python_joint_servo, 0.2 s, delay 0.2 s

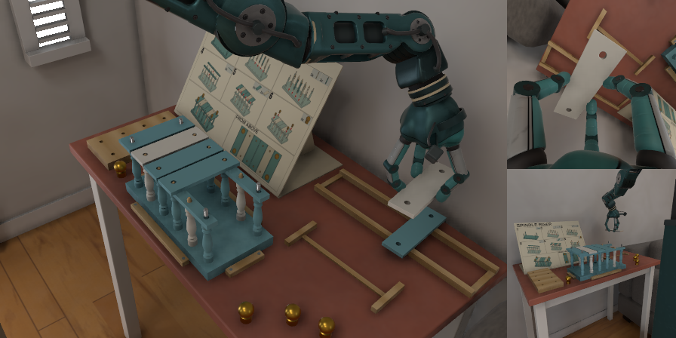R joints 3 48 34 -39 -67 -105, 635 -94 190, 0 0 -100, -38 92 0, 51, tips 0 -45 153, 24 14 153, -24 14 153. Torso joints 823. Base. Camera 95 -619 763, 33 71 -62, 91 -41 1
arm.servo_j([0.055, 0.834, 0.587, -0.680, -1.172, -1.828])
arm.gripper.move(0.051)
arm.move_thumb(0.000, -0.045, 0.153)
arm.move_index(0.024, 0.014, 0.153)
arm.move_middle(-0.024, 0.014, 0.153)
torso.move(0.823)
base.move(0.000, 0.000, 0.000)

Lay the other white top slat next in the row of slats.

arm.servo_j([0.053, 0.846, 0.560, -0.686, -1.162, -1.816])
arm.gripper.move(0.036)
arm.move_thumb(0.000, -0.035, 0.151)
arm.move_index(0.019, 0.011, 0.151)
arm.move_middle(-0.020, 0.012, 0.151)
base.move(-0.106, -0.005, 0.101)
